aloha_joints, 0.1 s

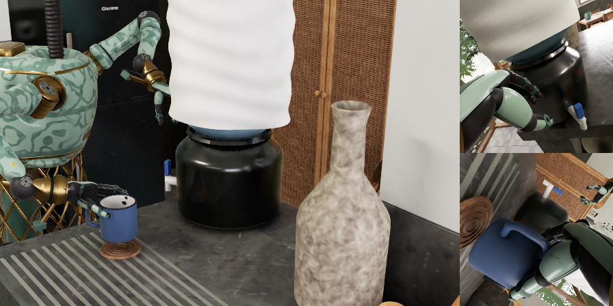R joints 48 109 86 89 -148 56 -31, 344 -439 109, 94 -16 -30, 18 98 2, 73, tips 12 -8 104, 18 77 106, 4 79 106. L joints 129 29 61 130 44 39 -58, 372 -43 192, 8 -48 -87, -91 31 -26, 29, tips 13 -18 105, 17 -60 106, 4 -61 105. Torso joints 708. Camera 784 -1769 735, -13 93 -34, 99 14 1
[2.259, 0.502, 1.070, 2.273, 0.768, 0.683, -1.020, 0.37, 0.013, -0.018, 0.105, 0.017, -0.060, 0.106, 0.004, -0.061, 0.105, 0.841, 1.906, 1.509, 1.560, -2.579, 0.977, -0.548, 0.91, 0.012, -0.008, 0.104, 0.018, 0.077, 0.106, 0.004, 0.079, 0.106, 0.708]

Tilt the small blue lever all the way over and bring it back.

[2.258, 0.501, 1.070, 2.272, 0.768, 0.683, -1.020, 0.37, 0.013, -0.018, 0.104, 0.017, -0.060, 0.106, 0.004, -0.061, 0.105, 0.844, 1.894, 1.498, 1.554, -2.572, 0.976, -0.561, 0.72, 0.012, 0.017, 0.107, 0.018, 0.059, 0.105, 0.004, 0.067, 0.105, 0.708]
